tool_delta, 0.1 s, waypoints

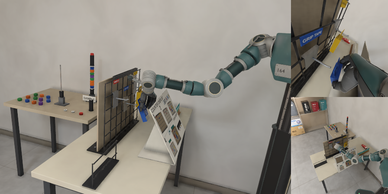R 17 425 1188, -17 98 6, 29 -1 96, 50, tips 15 13 124, 21 79 126, 4 79 126, -12 73 122, -27 74 109. Base. Camera 623, 2 29 96, 100 -7 0

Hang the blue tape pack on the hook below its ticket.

R506497512500500500486t501514498i500492499m500494499r500500500l500500500 B500499500
